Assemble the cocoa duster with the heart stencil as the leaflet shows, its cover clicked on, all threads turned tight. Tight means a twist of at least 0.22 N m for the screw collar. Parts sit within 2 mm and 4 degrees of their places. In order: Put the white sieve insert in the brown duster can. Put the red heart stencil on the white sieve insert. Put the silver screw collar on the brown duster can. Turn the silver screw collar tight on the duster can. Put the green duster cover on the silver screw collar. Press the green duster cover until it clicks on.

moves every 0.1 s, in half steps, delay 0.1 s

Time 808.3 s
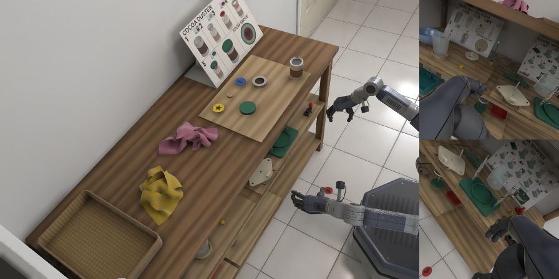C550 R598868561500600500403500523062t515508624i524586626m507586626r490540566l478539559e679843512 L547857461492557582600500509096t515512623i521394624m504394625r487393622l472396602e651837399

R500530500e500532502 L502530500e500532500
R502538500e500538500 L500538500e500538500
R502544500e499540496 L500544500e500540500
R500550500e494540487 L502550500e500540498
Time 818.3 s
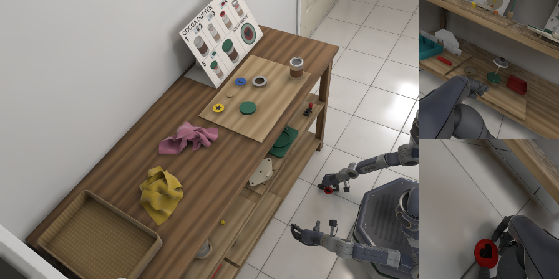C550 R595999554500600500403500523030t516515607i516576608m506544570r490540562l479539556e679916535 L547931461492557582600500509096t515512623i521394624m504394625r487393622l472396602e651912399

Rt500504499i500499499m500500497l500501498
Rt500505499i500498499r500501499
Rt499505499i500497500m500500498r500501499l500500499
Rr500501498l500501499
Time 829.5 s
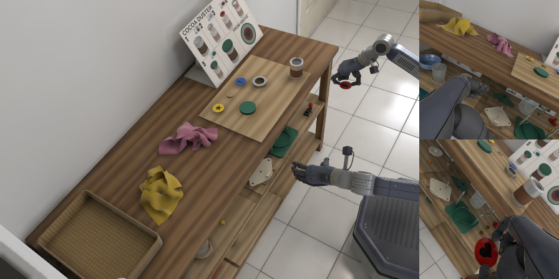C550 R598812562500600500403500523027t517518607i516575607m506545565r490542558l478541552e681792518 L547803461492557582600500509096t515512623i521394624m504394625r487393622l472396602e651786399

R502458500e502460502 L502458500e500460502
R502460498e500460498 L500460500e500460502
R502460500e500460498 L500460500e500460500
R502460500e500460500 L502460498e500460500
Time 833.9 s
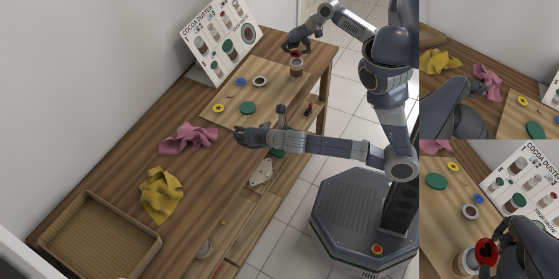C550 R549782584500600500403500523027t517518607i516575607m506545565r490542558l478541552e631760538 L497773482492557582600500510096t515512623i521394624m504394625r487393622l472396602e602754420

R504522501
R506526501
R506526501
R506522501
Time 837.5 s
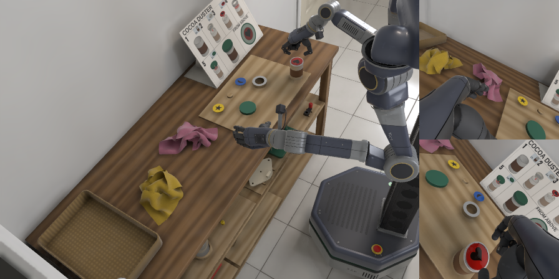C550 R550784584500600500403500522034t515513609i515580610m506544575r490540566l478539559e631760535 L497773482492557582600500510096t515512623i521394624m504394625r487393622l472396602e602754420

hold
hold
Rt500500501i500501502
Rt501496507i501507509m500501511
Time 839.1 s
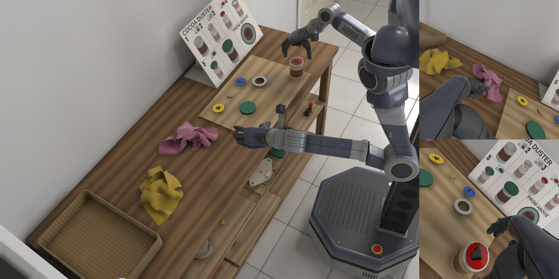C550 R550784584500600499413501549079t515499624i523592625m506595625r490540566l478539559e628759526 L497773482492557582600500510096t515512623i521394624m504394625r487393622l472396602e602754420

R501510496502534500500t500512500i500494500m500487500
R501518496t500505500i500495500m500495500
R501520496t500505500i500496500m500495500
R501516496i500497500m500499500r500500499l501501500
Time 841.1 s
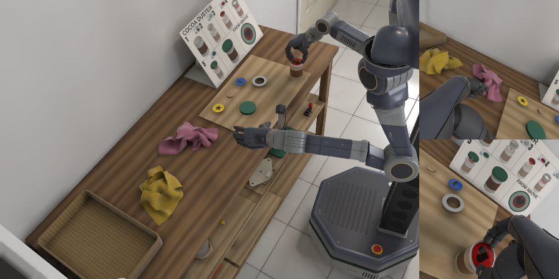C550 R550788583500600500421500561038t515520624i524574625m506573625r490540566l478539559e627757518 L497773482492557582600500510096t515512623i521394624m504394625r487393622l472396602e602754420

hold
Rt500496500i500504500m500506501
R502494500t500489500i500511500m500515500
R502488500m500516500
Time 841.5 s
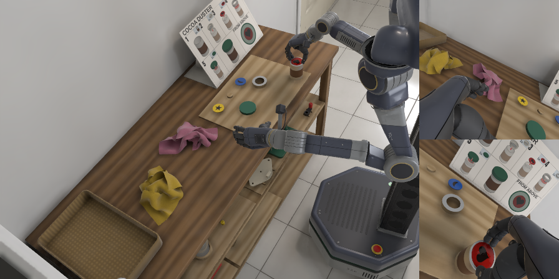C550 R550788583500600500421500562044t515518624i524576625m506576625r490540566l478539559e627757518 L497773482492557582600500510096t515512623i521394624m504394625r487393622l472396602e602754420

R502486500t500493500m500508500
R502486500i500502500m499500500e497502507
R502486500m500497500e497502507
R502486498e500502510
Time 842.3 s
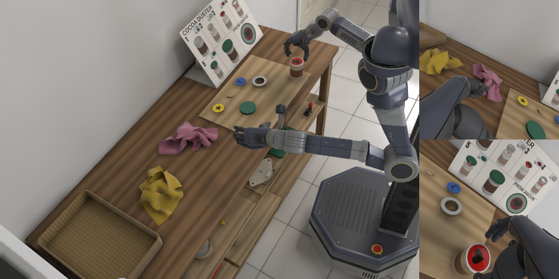C550 R550784583500600500421500562062t515508624i524585626m507586625r490540566l478539559e627758521 L497773482492557582600500510096t515512623i521394624m504394625r487393622l472396602e602754420

hold
hold
Li501500500r500508501l500501501
Li502500500m501500500r500538496l502520507
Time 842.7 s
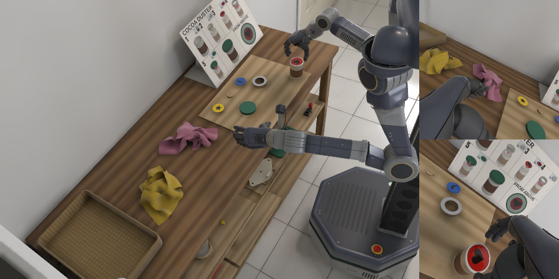C550 R550784583500600500421500562062t515508624i524585626m507586625r490540566l478539559e627758521 L497773482492557582600500510096t515512623i521394624m504394625r487393622l472396602e602754420

Li502500500m502500500r502562471l505552498
Lr502552450l507561471
Lr503524452l505539452
Ll502512465
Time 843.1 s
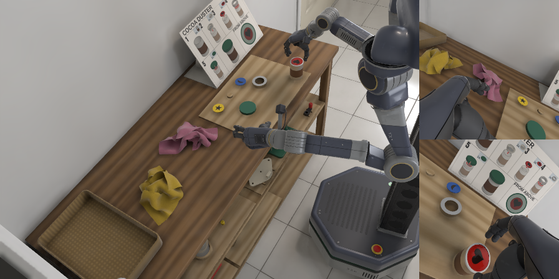C550 R550784583500600500421500562062t515508624i524585626m507586625r490540566l478539559e627758521 L497773482492557582600500510096t515512623i523394624m506394625r490460575l479462577e602754420

Ll500499484
hold
R494494499500492500500t500492500i500508500m500508500 Lt500492501i500511501m500508500l500499497
R476486498500478500500 Lt500488501i500515501m500512500
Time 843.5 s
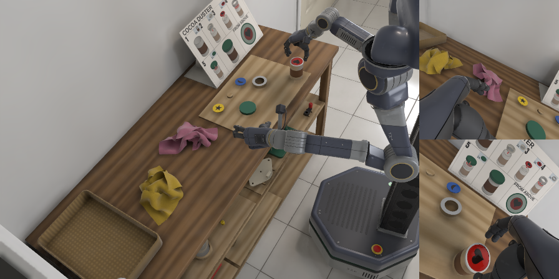C550 R549783583500600500420500560066t515507624i524587626m507588625r490540566l478539559e628758523 L497773482492557582600500510096t515510624i523398625m506396625r490460566l478461560e602754420

R464488497500468500500 Lt500487501i501512500m500512500
R460500495498464500500i500502500e539502654 Lt500495500m500505500
R454506494498462500500 Lt500496500i500501500m500505500
R449504492498462502500 Lt500494500i500503500m500503500r500499499
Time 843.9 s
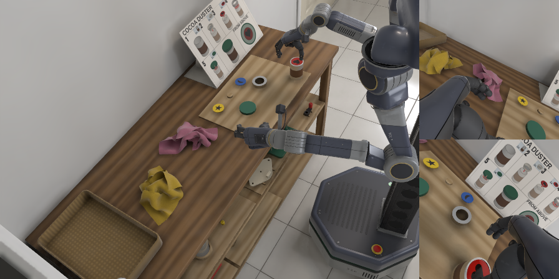C550 R540783582501600500407501537078t515500624i524593626m507594625r490540566l478539559e634759554 L497773482492557582600500510075t515499624i524410625m506407625r490460566l478461560e602754420

R449504492500464502500 Lt500498500i499500500r500499500
R449506492500464502500 Li500499500
R449506492500464502500 Lt500501500i500499500
R448504494500464502500
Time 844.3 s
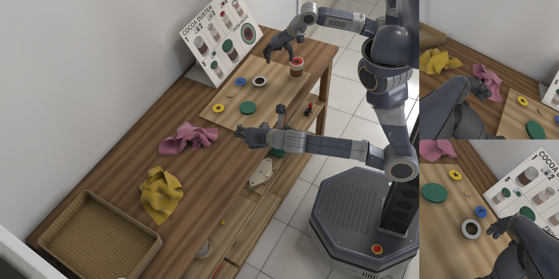C550 R530784581501600500401501513078t515500624i524593626m507594625r490540566l478539559e631755570 L497773482492557582600500510071t515496624i523410625m506409625r490459566l478461560e602754420

R450506493500464502500
R450510493498464502500
R452516493498464502500
R454520494499464504500
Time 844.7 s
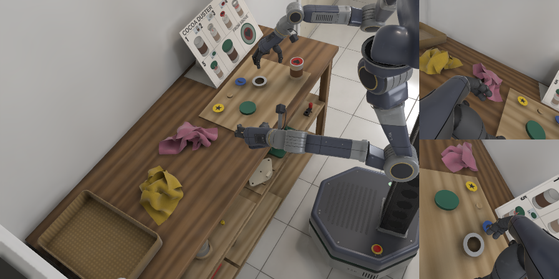C550 R517787579502600500402501482078t515500624i524593626m507594625r490540566l478539559e619746584 L497773482492557582600500510071t515496624i524410625m506409625r490459566l478461560e602754420

R460528495499464504500e454470526
R468536496500464502500
R478542498500470502500
R488544498500482502500
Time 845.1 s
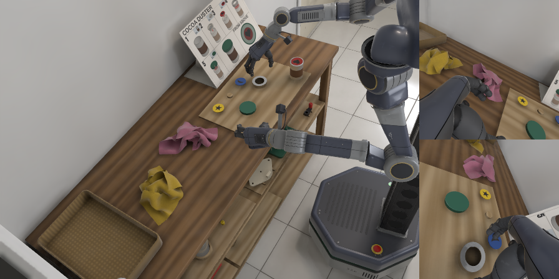C550 R510795578501600500410501457078t515500624i524593626m507594625r490540566l478539559e609741588 L497773482492557582600500510071t515496624i524410625m506409625r490459566l478461560e602754420

R496534497500492502500
R502516498
hold
hold
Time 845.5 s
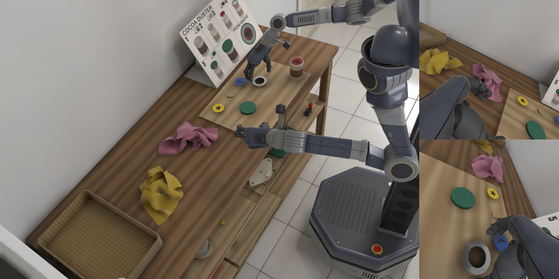C550 R509799578500600499411500454078t515500624i524593626m507594625r490540566l478539559e608741587 L497773482492557582600500510071t515496624i524410625m506409625r490459566l478461560e602754420

hold
hold
hold
R501498496
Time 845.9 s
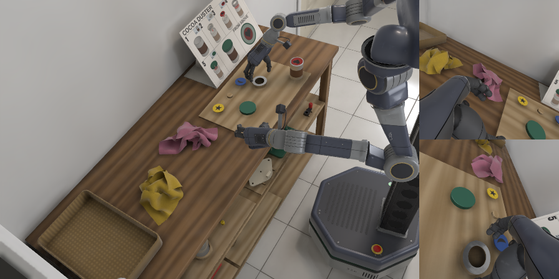C550 R509799578500600499411500454078t515500624i524593626m507594625r490540566l478539559e608741587 L497773482492557582600500510071t515496624i524410625m506409625r490459566l478461560e602754420

hold
hold
hold
R502520498t500502500m500499500
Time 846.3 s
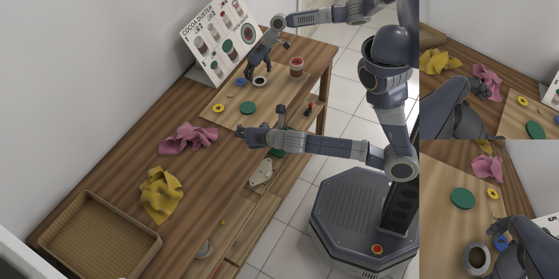C550 R509799578500600499411500454078t515500624i524593626m507594625r490540566l478539559e608741587 L497773482492557582600500510071t515496624i524410625m506409625r490459566l478461560e602754420

R502540498t500504500m500498500r500500499l501500499
R502542498t500502500m500499500r500501500l501500500
R500534500t500503500i500498500m500498500r500500499l500500499 L502498498
R502520500t500501500m500498500r500500501l500500501
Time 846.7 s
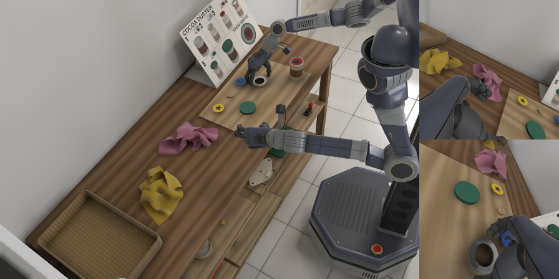C550 R509808578500600499411500454074t515503624i524593626m507592625r490540566l479539559e606743584 L497773482492557582600500510071t515496624i524410625m506409625r490459566l478461560e602754420

Rt500503500i500499500r500500499l500499500
R502498498t500499500i500498500r500500501l500500501
hold
Rt500505500i500497500m500496500
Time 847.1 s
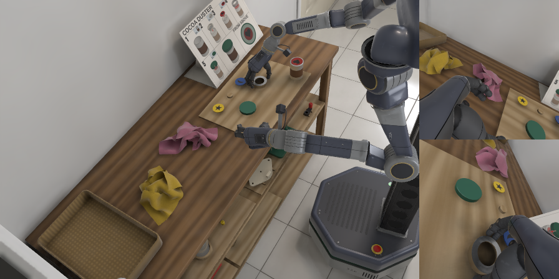C550 R509809578500600499411500454071t515504624i524590626m507591625r490540566l479539560e606743584 L497773482492557582600500510071t515496624i524410625m506409625r490459566l478461560e602754420

Rt500505500i500490500m500489500
Rt500505500i500490500
Rt500505500i500496500m500495500
Rt500502500m500499500
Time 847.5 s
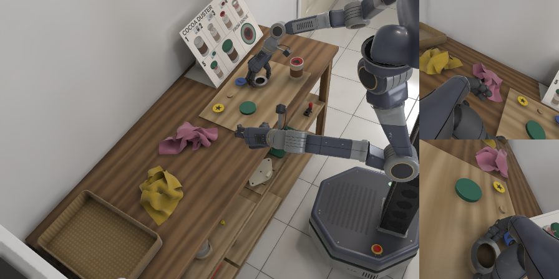C550 R509809578500600499411500454060t515508624i524582626m506582625r490540566l479539560e606743584 L497773482492557582600500510071t515496624i524410625m506409625r490459566l478461560e602754420

Rt500510500i500497500m500496499r500500498l500500499
Rt501518499i499492499m500492498r500500497l501500497
Rt501523498i499489499m500489498r500500497
R502494498502498500500i499490499r500500497l501500497 L504500503
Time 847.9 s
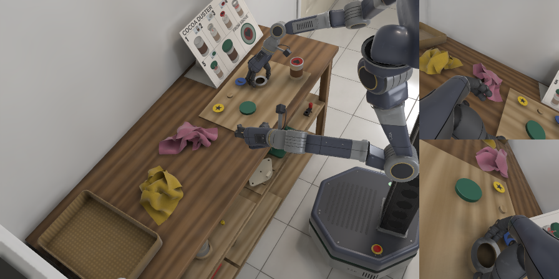C550 R509809578500600499411500454057t515509624i524581625m506582625r490540564l479539558e606743584 L497773482492557582600500510071t515496624i524410625m506409625r490459566l478461560e602754420

R502478498502494500500t501523497i499489499m500488498r500500497 L514506523502506500500
R502458500500488500500r500500497l500500498 L524512545504514499500
R502444500498478500500r500500497l500500498e489476526 L533518565507518497500
R506438501500468500500 L538522580509522498500
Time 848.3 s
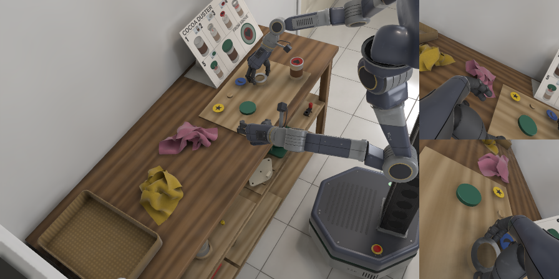C550 R509801577500600500416500445057t515510625i524581625m507582625r490540560l479539555e606740587 L502776491500555584600498501071t515496624i524410625m506409625r490459566l478461560e601754420

R516440503500466500500r500501497l500501498 L539522587509524498500
R526444503498466500500 L540524589509524498500
R538452503498466500500 L543524587508524499500
R548458505500464500500r499501499l500501498 L543524587508524499500
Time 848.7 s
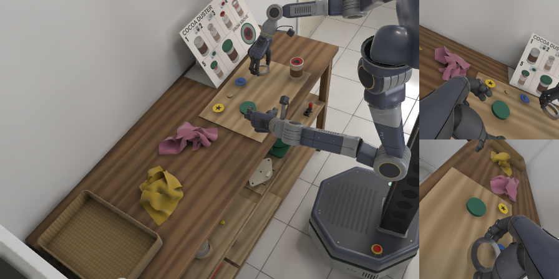C550 R513790578500600500431500428057t515510625i524581625m507582625r490541558l479540553e605737591 L510780509515550585599497485071t515496624i524410625m506409625r490459566l478461560e598756423

R558470505500464500500 L543522587509524498500
R562478505500466498500 L541522587509522498500
R562484505500466498500r500501499l500501499e522490514 L542524589509522498500
R562484505500466500500e522490514 L540524589507524497500
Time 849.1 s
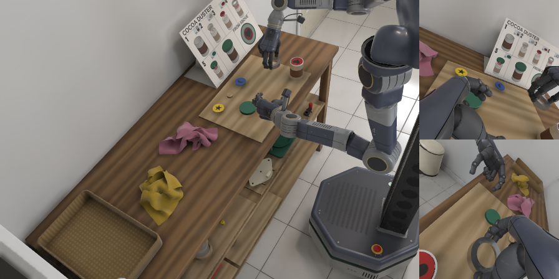C550 R527784580500600500455500410057t515510625i524581625m507582625r490542557l478542551e611735595 L520786531532543584594498465071t515496624i524410625m506409625r490459566l478461560e592759434

R562486505498466500500e522492512 L541524587507524497500
R562486505498466498500 L541524587509524498500
R562486505500466498500 L540522583508522499500
R562488505500468498500 L537520576506520499500
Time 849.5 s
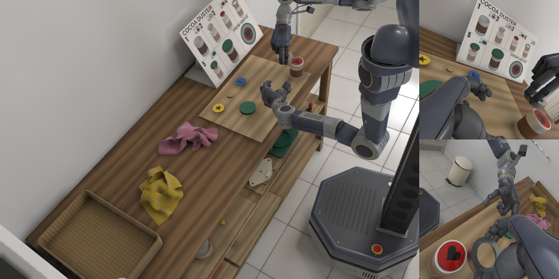C550 R539781582500600500477500403057t515510625i524581625m507582625r490542556l478542551e616734597 L528791549547538580587498450071t515496624i524410625m506409625r490459566l478461560e588760445

R556494504500474498500 L529516560506516499500
R546498503500484500500 L522510545504512499500e490494553
R527500499 L512506523
R509498498500498498500 L505502505500502500500
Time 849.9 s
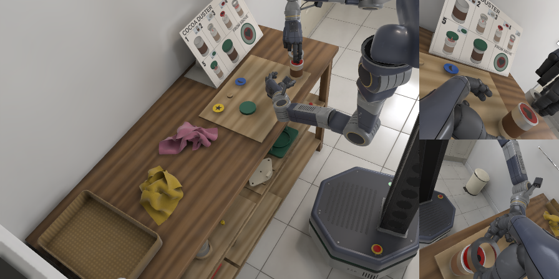C550 R550780583499600500493500400057t515510625i524581625m507582625r490542556l478542551e622735597 L534794561556534576580500441071t515496624i524410625m506409625r490459566l478461560e584759458

R501498496
hold
L500498498
hold
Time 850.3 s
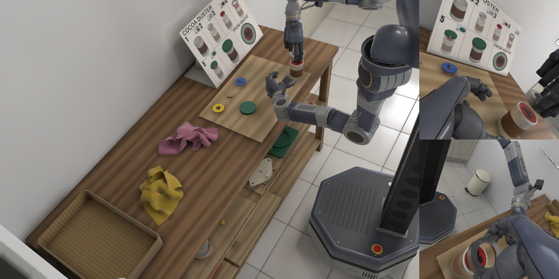C550 R550780583500600500494500400057t515510625i524581625m507582625r490542556l478542551e622735597 L534794562556534575580500440071t515496624i524410625m506409625r490459566l478461560e584759459

R500504498 L509502508
R501516496 L520510524
R501524496 L533516543
R500524498 L543520555
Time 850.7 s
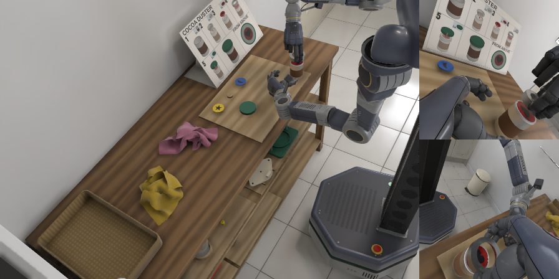C550 R550783583500600500494500400057t515510625i524581625m507582625r490542556l478542551e622736597 L538796567556534575580500440071t515496624i524410625m506409625r490459566l478461560e584759462

R501522496 L546518557
R501522496 L543514555
R500518498 L536510545
R500514498 L528506534
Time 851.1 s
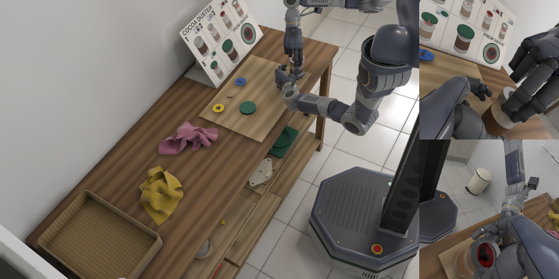C550 R550788583500600500494500400057t515510625i524581625m507582625r490542556l478542551e622737595 L547800580556534575580500440071t515496624i524410625m506409625r490459566l478461560e585757469

R501510496 L519504520
hold
L502498498
hold
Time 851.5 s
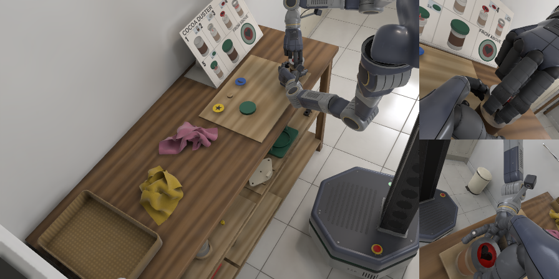C550 R550790583500600500494500400057t515510625i524581625m507582625r490542556l478542551e622737595 L549801582556534575580500441071t515496624i524410625m506409625r490459566l478461560e585756471

Rt503523497r500501500
hold
hold
L500496498
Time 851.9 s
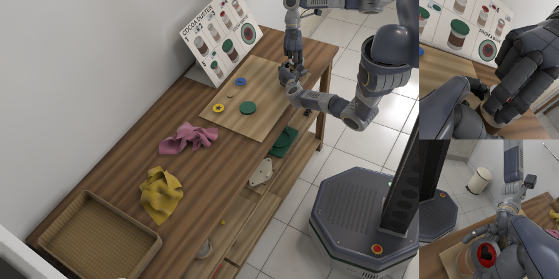C550 R550790583500600500494500400057t515510625i524581625m507582625r490543556l478542551e622737595 L549801582556535575580500441071t515496624i524410625m506409625r490459566l478461560e585756471

hold
L501498496
hold
hold
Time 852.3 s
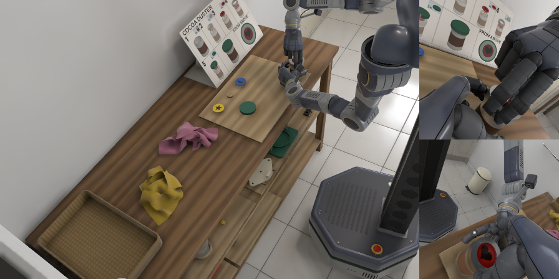C550 R550790583500600500494500400057t515510625i524581625m507582625r490543556l478542551e622737595 L549800582556535575580500441071t515496624i524410625m506409625r490459566l478461560e585756470

Rt502527495i498487498m499486497 Lt500496500i500505500m500504500
Rt502532494i498484498m499484497 Lt500488500i500513500m500512500
Rt502533493m500483496 Lt500488500i500512500m500512500
Lt500490500i500505500m501507500
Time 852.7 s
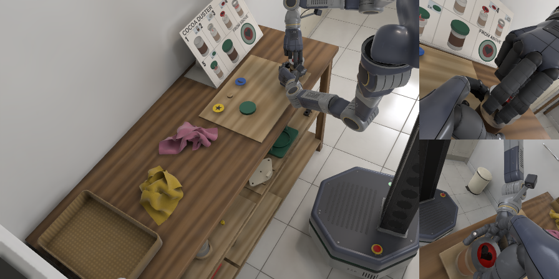C550 R550790583500600500494500400056t515510624i524581625m506582625r490543556l478542551e622737595 L549800582556534575580500441055t515489624i524419625m506417625r490459566l478461560e585756470

Lt500501500i500501500m501500500
Lt501489499i499506500m500505499r500500498l501500499
Rt502532494m500484496 Lt501477496i499512498m499511497r500500497l501500497
Rt502529495i498486498m500485497 Lt502469493i499516497m499516496
